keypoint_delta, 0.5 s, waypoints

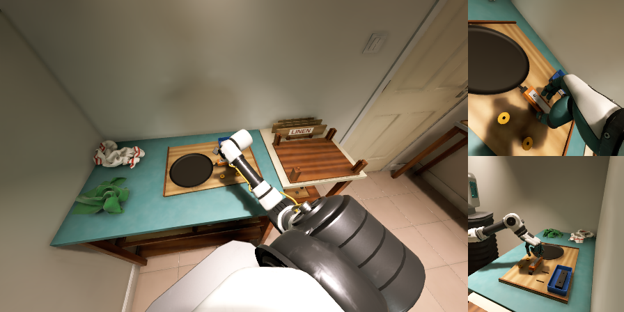R -32 604 540, 0 100 0, -48 0 88, 36, tips 15 21 124, 24 73 126, 7 72 125, -10 40 66, -22 39 59. Base. Head -38 47. Camera 1493, 1 74 67, 100 -1 0

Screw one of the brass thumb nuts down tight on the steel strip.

R480507438525500519473501480t500499500i500500500m500500500r500500500l501500499 B500500500 E501500
